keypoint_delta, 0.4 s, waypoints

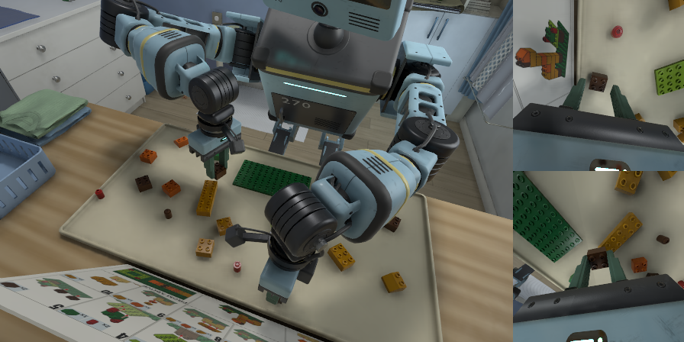R -65 478 460, -2 100 0, -67 -1 -75, 31. L 71 501 199, -1 100 0, 42 0 91, 47. Base. Camera 552, 4 72 69, 100 -6 0

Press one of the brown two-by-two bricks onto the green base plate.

R570515535475500481525500519 L501500501 B500500500
